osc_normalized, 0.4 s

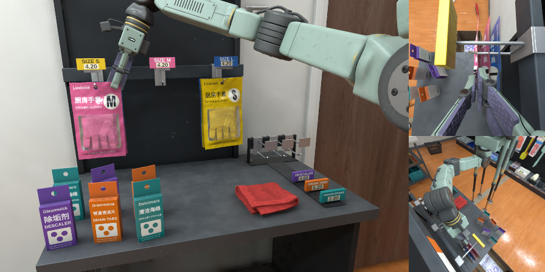R 854 293 1003, 7 42 -91, 98 -19 -1, 2. Base. Camera 48 404 1056, 88 -41 -26, -43 -90 -2

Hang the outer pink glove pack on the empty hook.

[-0.024, -0.001, 0.018, 0.000, 0.000, 0.000, 1.00, 0.000, 0.000, 0.000]
